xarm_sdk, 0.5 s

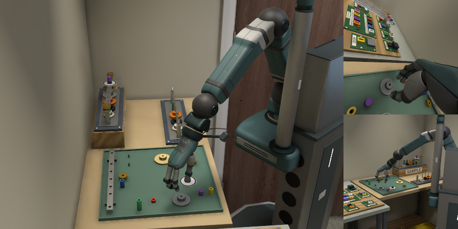R 11 579 866, 0 -1 -100, -6 100 -1, 34, tips 15 22 125, 24 71 125, 7 72 126. Base. Camera -689 1231 1641, 65 -57 -49, -66 -75 0
arm.set_servo_cartesian([10.9, 578.8, 866.5, -179.6, 0.1, -176.5])
arm.set_gripper_position(300)
arm.move_thumb(15.0, 22.4, 124.6)
arm.move_index(23.7, 70.9, 125.3)
arm.move_middle(6.5, 71.7, 125.5)
base.move(0.0, 0.0, 0.0)

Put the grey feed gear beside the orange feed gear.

arm.set_servo_cartesian([0.8, 585.3, 846.7, -180.0, -0.2, -176.0])
arm.set_gripper_position(301)
arm.move_thumb(15.1, 22.3, 124.6)
arm.move_index(23.7, 70.8, 125.3)
arm.move_middle(6.5, 71.2, 125.5)
